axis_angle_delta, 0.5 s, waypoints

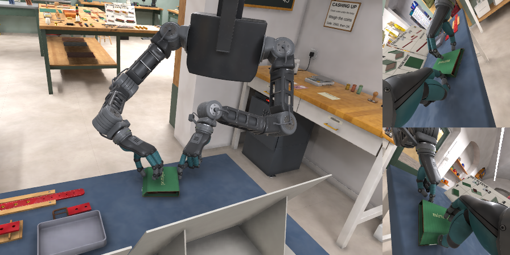R 619 -147 914, 14 33 -93, 21 91 35, 43, tips 15 19 124, 21 77 125, 4 77 125, -13 78 122. L 522 -18 891, 9 18 -98, -92 40 -1, 0, tips 33 -78 94, 30 -111 121, 5 -40 64, -10 -38 59. Base. Camera 1342 63 1471, -89 -12 -45, -18 98 11

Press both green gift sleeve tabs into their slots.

right position: -0.5 1.2 -0.5; rotation: 0.93 0.08 0.35 1.0; gripper: 4.8; thumb: 0.2 -0.4 0.1; index: 0.0 0.0 0.0; middle: 0.0 0.0 0.0; ring: 0.0 0.1 0.0
left position: 0.0 -0.2 0.1; rotation: -0.47 -0.39 -0.79 0.3; thumb: 0.0 0.0 0.0; index: 0.0 -0.4 -0.2; middle: 0.0 0.0 0.1; ring: 0.0 0.0 0.0
base: 0.0 0.0 0.0
